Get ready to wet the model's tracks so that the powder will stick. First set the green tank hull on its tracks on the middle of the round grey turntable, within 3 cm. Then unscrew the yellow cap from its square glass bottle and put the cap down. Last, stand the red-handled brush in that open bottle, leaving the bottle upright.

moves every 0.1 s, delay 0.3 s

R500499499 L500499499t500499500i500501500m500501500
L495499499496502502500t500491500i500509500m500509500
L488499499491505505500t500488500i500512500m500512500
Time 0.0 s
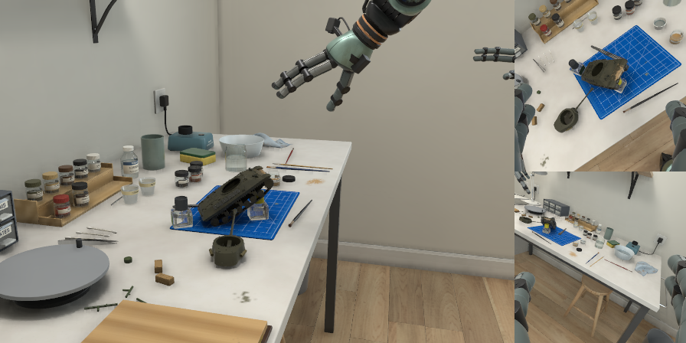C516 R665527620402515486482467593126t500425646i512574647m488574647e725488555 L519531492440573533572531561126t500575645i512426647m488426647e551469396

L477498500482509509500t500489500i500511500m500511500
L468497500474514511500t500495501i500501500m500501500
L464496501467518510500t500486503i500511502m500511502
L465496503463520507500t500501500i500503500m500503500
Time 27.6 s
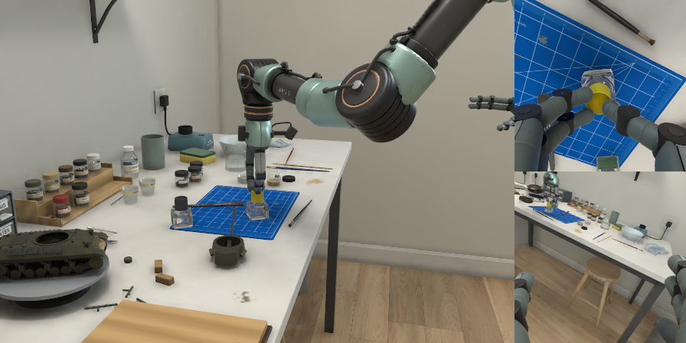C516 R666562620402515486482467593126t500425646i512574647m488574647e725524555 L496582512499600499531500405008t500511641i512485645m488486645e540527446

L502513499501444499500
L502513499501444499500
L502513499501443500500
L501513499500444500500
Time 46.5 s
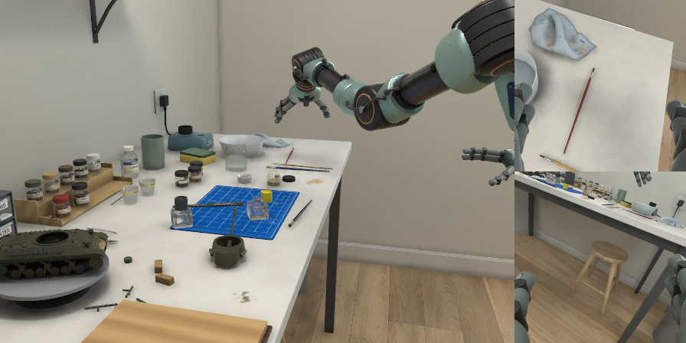C516 R666605620402515486482467593126t500425646i512574647m488574647e724566555 L531567633501571571600496502126t500575645i512426647m488426646e562543520

R500520499e499522501 L500521499e500520501
R499521499e498522501 L500521499e500520501
R499520499e499522501 L500520498e500520501
R500516499e501521500 L500516498e499519501
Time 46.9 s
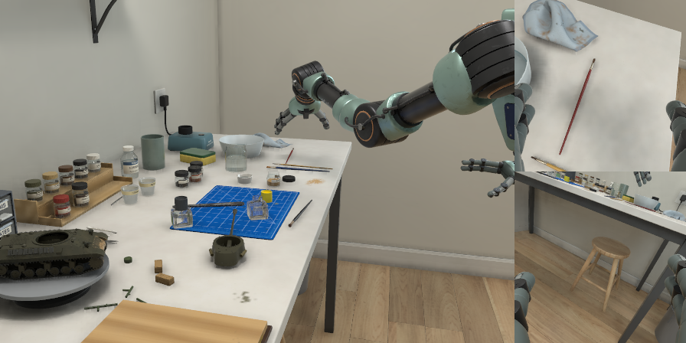C516 R666614620402515486482467593126t500425646i512574647m488574647e724575555 L531576633501571571600496502126t500575645i512426647m488426646e562552520

R500511499e503518499 L499511499e499515502
R500506498e502511499 L500506499
hold
hold
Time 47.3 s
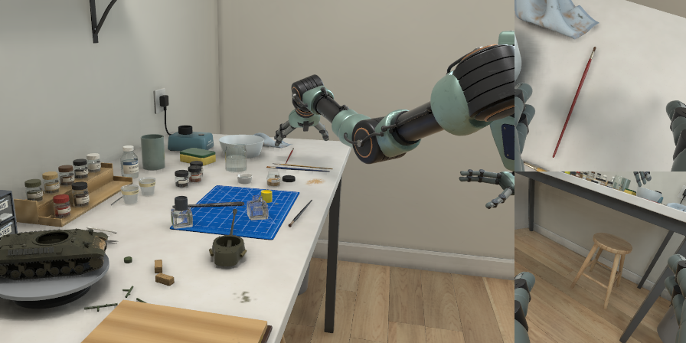C516 R666622620402515486482467593126t500425646i512574647m488574647e725583555 L531585633501571571600496502126t500575645i512426647m488426646e562561521

hold
hold
hold
L500507500500497500500t500493500i500507500m500507500
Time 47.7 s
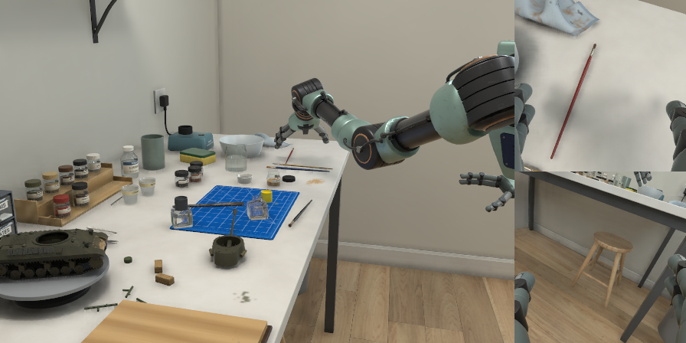C516 R666623620402515486482467593126t500425646i512574647m488574647e726584554 L531585633501571571600496502126t500575645i512426647m488426646e562561521

L500514501500495501500t500487500i500512500m500512500
L501518501t500488500i500511500m500512500
L501515500501498500500t500496501i500501500m500501500
L506510497t500487503i500510502m500510502
